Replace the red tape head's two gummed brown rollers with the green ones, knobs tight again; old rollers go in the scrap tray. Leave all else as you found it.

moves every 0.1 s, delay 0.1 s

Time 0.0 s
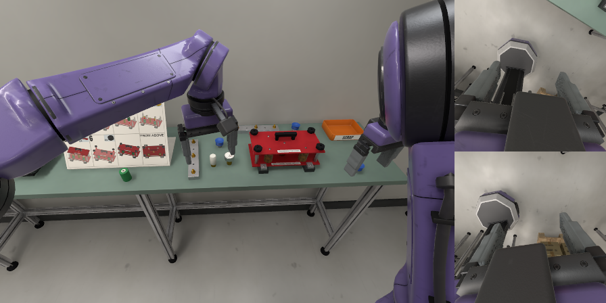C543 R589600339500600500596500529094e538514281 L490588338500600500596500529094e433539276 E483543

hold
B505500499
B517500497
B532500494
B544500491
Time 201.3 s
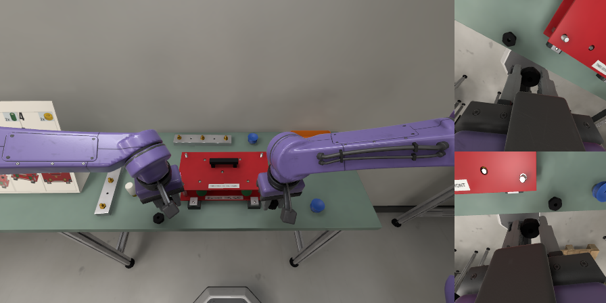C552 R530632308500600500598500520030e605548286 L462630307500600500590500543030e387549281 E500552

R500477507500445500500e506507498 L501482510500432500500
R500482512500443499500e503510502 L502487514500431500500
R499488518500443499500e500513506 L502492519500431501500
R499493523500443500500e498516508 L502496523500432500500
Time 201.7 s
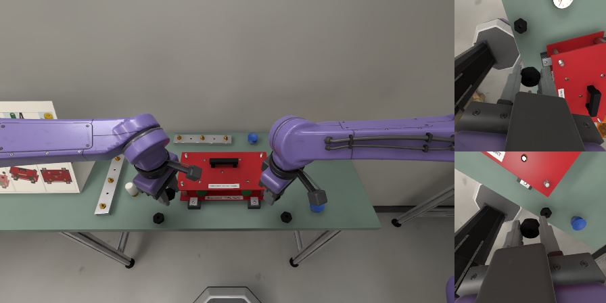C552 R530624311500600500561500580030e607551286 L463623312500600500524500597030e387549281 E500552

R498497527500443500500e497517510 L502498526500432500500
R499499528500443500500e497518510 L503500527501432500500
R499500529501443500500e494519511 L503500528501432500500
R499500529501443500500e495519510 L503500527501431500500
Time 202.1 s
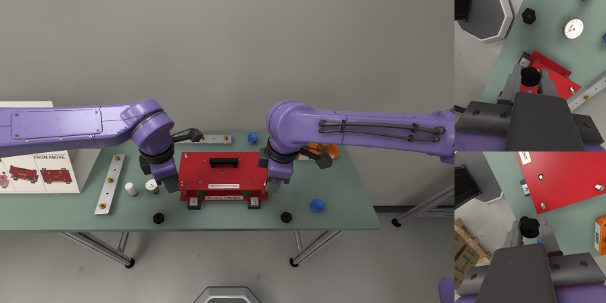C552 R529623320500600499499501600030e606557289 L464623320500600500448500585030e390550284 E500552

R499500530501443500500e494520510 L503500527500431500500
R498500530500443500500 L503500527500431500500
R498501530500443500500 L503500527500432500500
R498500530500443500500 L502500527500432500500
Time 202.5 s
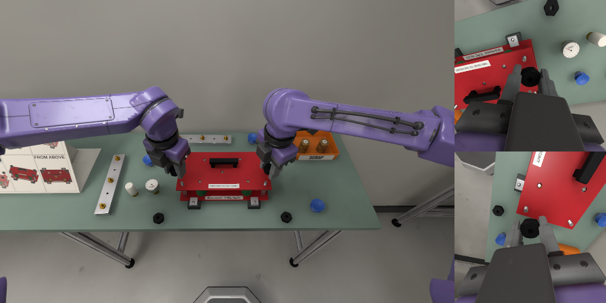C552 R529623329500600499444501583030e604562292 L464623328500600500405500531030e393551287 E500552

R499500529501443501500e491519509 L503500527500432500500
R499500529501443501500e490520509 L503500527500431500500
R499500529501443501500e489521509 L503500527501431501500
R499501530501443500500e486520510 L503500527501431501500
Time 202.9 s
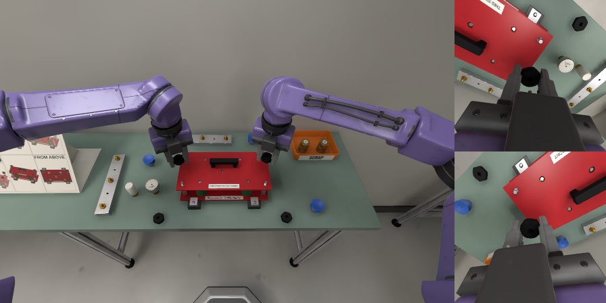C552 R528623339500600499405500531030e601567295 L465623338500600499411500454030e397553291 E500552

R498500529501443500500e485519510 L503499527501432500500e512509511
R499503526501443500500e486519508 L502501526500432500500e507509507
R499508521501443500500e488520506 L502503524500431500500e511512510
R499512514500447500500e492521503 L502507519500433500500
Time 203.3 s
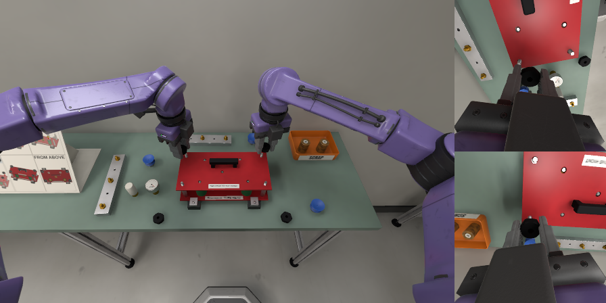C552 R528624349500600500406500466030e596574298 L466623347500600500471500404030e401556295 E500552

R500516508500455500500e495521501 L502513513500435500500
R500516503500467500500 L501516507500444500500
R500514501500480500500 L500516502500458500500
R500512499500490500500 L500514500500474500500
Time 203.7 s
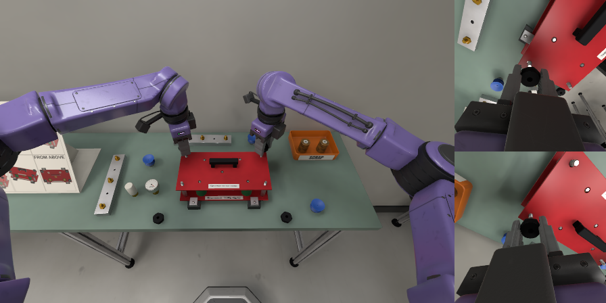C552 R528629352500600500435500424030e593581299 L467628351500600499545499411030e403561297 E500552

R500512499 L500513499501487500500
R500512499 L500514499
R500512500 L500514500
R500509500 L500511500
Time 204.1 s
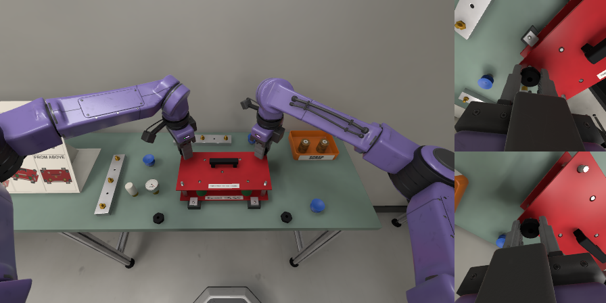C552 R528633351500600500438500422030e593583299 L467633351500600500555500417030e403563298 E500552

L500508500
hold
hold
R500501501501524500500e501497500 L500501499499524500500
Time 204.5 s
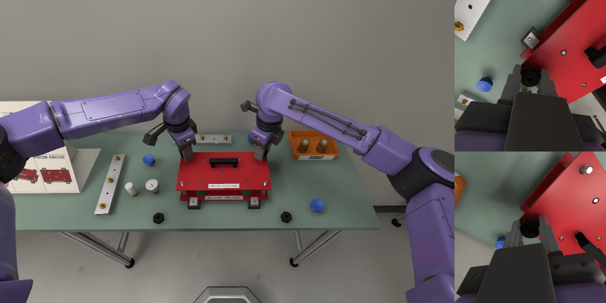C552 R528634351500600500438500422030e593584299 L467634351500600501555500417030e403564298 E500552

R500501501501548500500 L500501499499549500500
R500501501500566500500e501489501 L500501499499569500500
R500501501500572500500 L499501499499575500500
R500501501500574500500e502486500 L499501499499577500500
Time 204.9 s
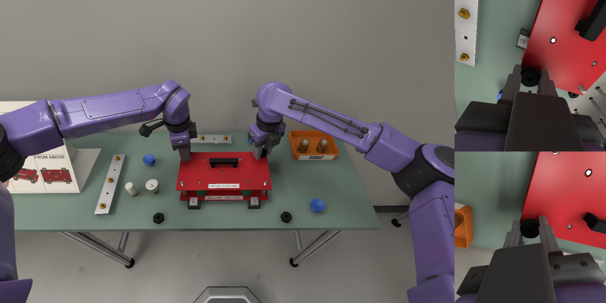C552 R528634352500600500407500463030e593581300 L467634351500600500505500400030e404563298 E500552

R500501501501575500500 L499501499500578501500
R500501501500576500500e500484501 L499501499500578501500
R500501501500576500500 L499501499500578501500
R500501501500575500500e499485501 L499501500500578501500e502496500
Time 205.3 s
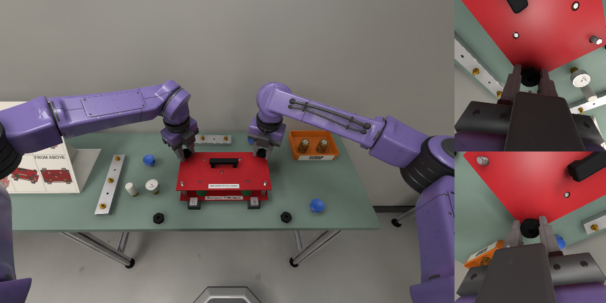C552 R528635351500600500411500546030e594576300 L467635351500600500426501433030e404561298 E500552

R500501501500575500500 L499501500500578501500
R500501501500575500500e497483501 L500501500500578501500
R500501501500575500500e498484500 L500501500500578501500
R500501501500575500500 L500501500500578500500
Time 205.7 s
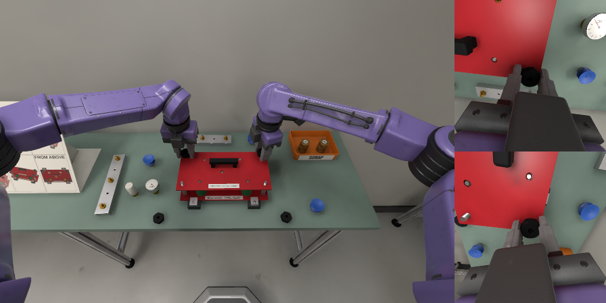C552 R528635352500600500488500599030e593569300 L467634351500600500404500527030e405559298 E500552

R500501501500575500500e496482500 L500501500500577500500
R500501501500576500500e494483501 L500501500500577500500
R500501501500576500500 L500501500500577500500
R500501501500575500500e493481500 L500501500500577500500
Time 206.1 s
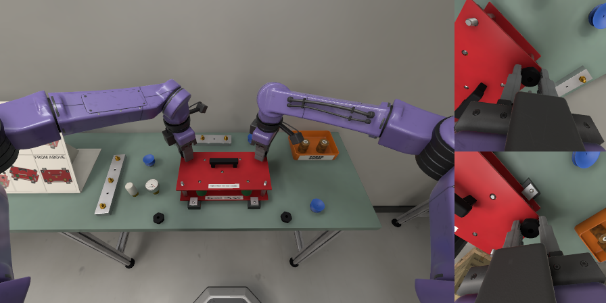C552 R528635352500600500560500580030e592565300 L467634351500600500451500587030e406558298 E500552

R499501501500575500500e492482500 L500501500500577500500
R499501501500575500500 L500501500500577500500
R499501501500575500500e491481499 L500501499500577500500
R499501501500575500500 L500501499500577500500
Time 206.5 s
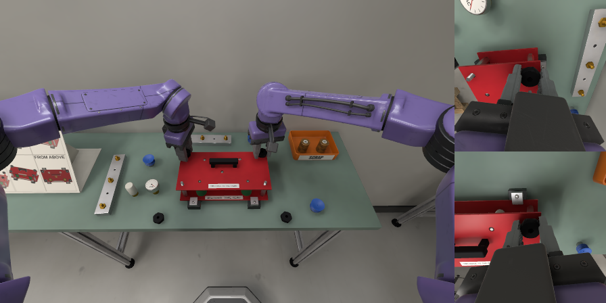C552 R528635352500600500600500506030e590558300 L467634351500600500537500593030e406556298 E500552

R499501501500575501500e490480498 L500501499500577500500
R499501500500575501500e489481498 L500501499500578500500
R499501501500572501500 L500501499500574500500
R500501501500552500500 L500501499500553500500
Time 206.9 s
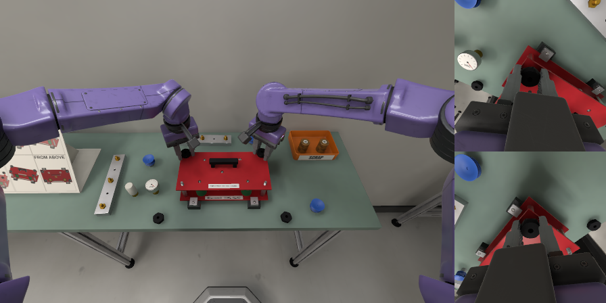C552 R528635351500600500570500428030e586551299 L467634351500600500596500529030e407555298 E500552

hold
hold
hold
hold
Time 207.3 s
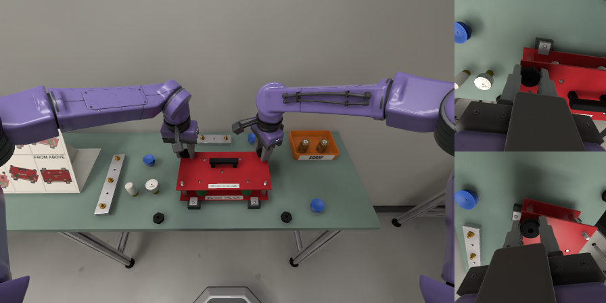C552 R528635351500600500541500409030e584547298 L467634351500600500600500495030e407554298 E500552

hold
R500500500 L500500500500500500500
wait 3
R500500500500500500511 L500500500500500500511
hold
hold
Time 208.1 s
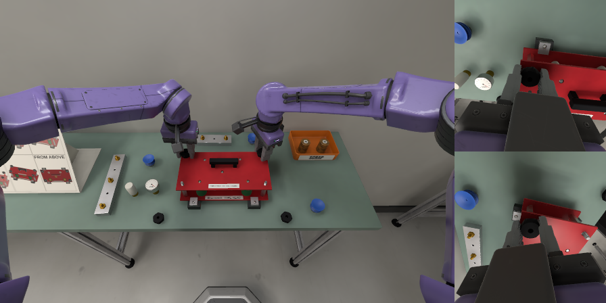C552 R528635351500600500541500409030e584547298 L467634351500600500600500494033e407554298 E500552

hold
R500500500500491500500 L500500500500491500500
R499500500500470500500 L500500499500470499500
R499500500500449500500e510515502 L499500499500448499500
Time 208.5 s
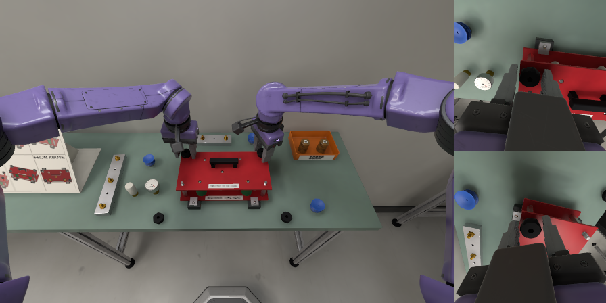C552 R528635351500600500543500410041e584547298 L467634351500600500600500496041e407554298 E500552

R499500500500435500500 L499500499500435500500
R500500500500429500500e513523503 L500500500500430500500
R501500500500428500500 L501500500500429500500
R501500500500427500500e511522502 L501500500500429500500
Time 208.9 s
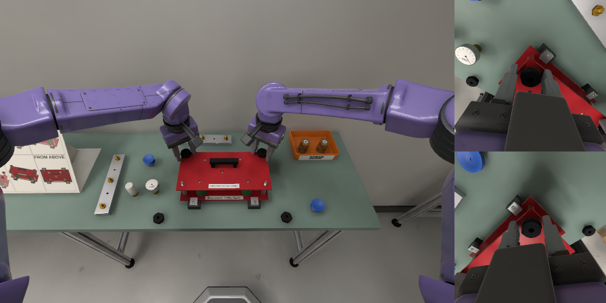C552 R528635351500600500589500455041e587552299 L467634351500600500582500558041e407555298 E500552

R500500500500427500500 L500500500500428500500
R500500500500427500500e507521502 L499500500500428500500
R500500500500428500500 L499500500500428500500
R500500500500428500500e506521501 L500500500500429500500
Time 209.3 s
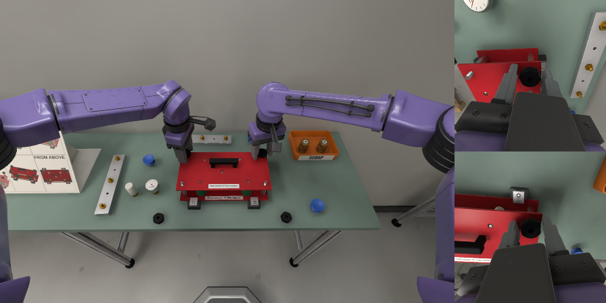C552 R528635351500600500593500537041e590559299 L467635351500600500512500599041e406556298 E500552

R500500500500428500500 L500500500500429500500
R501501500500428500500e504519501 L500500499500428500500
R500500500500428500500 L500500499500428500500
R500500500500427500500e505519499 L500500500500428500500
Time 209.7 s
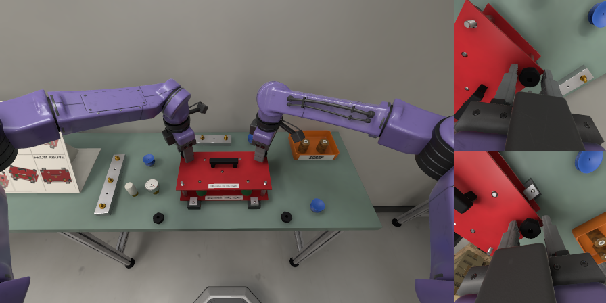C552 R528634351500600500535500594041e592565300 L467634351500600500435500576041e406557298 E500552

R500500500500427500500 L500500500500429501500
R500501500500427500500e503520500 L500500500500429501500
R500500500501428500500 L500500500500429501500
R500500500501428500500e502518499 L500500500500428500500e499501500
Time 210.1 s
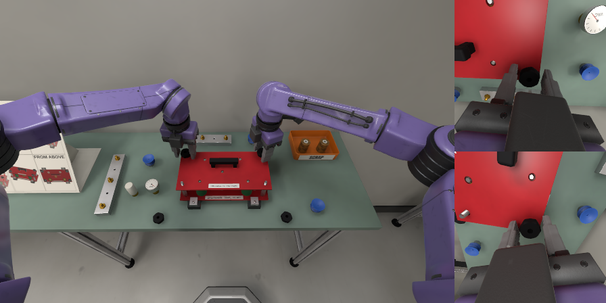C552 R528634351500600500453500588041e593571300 L467634351500600500400500504041e405558298 E500552

R500500500500428500500 L500500500500428500500e497508500
R500500500500427500500 L500499500500428500500
R500500500500427500500e500516499 L500500500500428500500
R500500500500427500500 L500500499500428500500
